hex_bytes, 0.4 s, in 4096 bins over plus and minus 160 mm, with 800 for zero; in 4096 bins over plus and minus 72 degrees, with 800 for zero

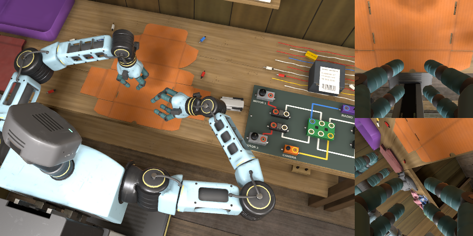R -104 993 496, -81 48 32, 20 76 -62, 24, tips 19 -20 131, 19 20 131, -19 20 131, -19 -20 131. L -195 990 587, 0 100 0, 96 0 -26, 23, tips 19 20 131, 19 -20 131, -19 -20 131, -19 20 131. Base. Camera 1181, -4 91 40, 100 4 0

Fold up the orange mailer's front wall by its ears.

9EBB1F7C157385A5CAC96800800800800800800800800800800800800800800800800800800CA7800800800800800800800800800800800800800800800
